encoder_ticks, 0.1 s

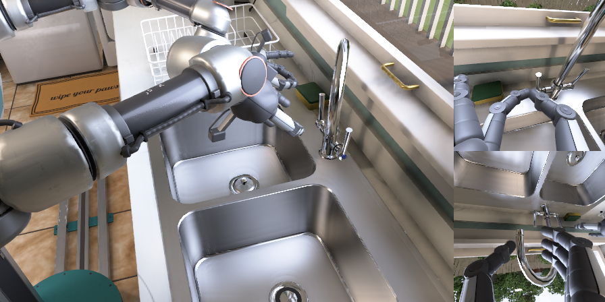R joints -54 131 56 87 -78 45 109, 710 -277 1198, 65 22 -73, -30 95 2, 43, tips 0 -32 144, 23 28 146, 0 28 146, -23 28 146. L joints 96 13 -101 65 -135 40 -24, 834 3 1084, 86 -23 -46, -26 -97 0, 0, tips 0 7 144, 23 -98 133, 0 -4 146, -23 -97 134. Torso joints 730. Camera 488 -834 1660, 14 73 -67, 97 -24 -6
1437,3538,2685,3042,1157,2556,3284,43,0,-32,144,23,28,146,0,28,146,-23,28,146,3135,2194,897,2793,508,2506,1771,0,0,7,144,23,-98,133,0,-4,146,-23,-97,134,730

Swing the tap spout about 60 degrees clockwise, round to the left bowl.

1397,3555,2664,2970,1205,2451,3186,45,0,-32,145,23,31,146,0,31,146,-23,31,146,3135,2194,900,2790,498,2501,1777,0,0,4,142,23,-92,138,0,4,142,-23,-91,138,730
